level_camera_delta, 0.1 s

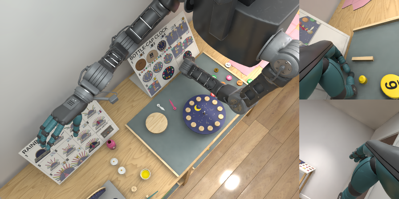R -329 790 233, -40 67 -62, -44 -74 -52, 96, tips 15 -12 123, 21 106 124, 4 106 125, -13 107 122. L 133 1432 836, 0 100 -1, -16 -1 -99, 5, tips 18 -30 107, 19 -56 108, 7 -44 66, -10 -41 59. Base. Camera 1439, -7 91 41, 100 8 0

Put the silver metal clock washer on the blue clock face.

R500500500t500500500i500500500r500500500 L500493501500500500497t500499498i501503498m500499499r500499500
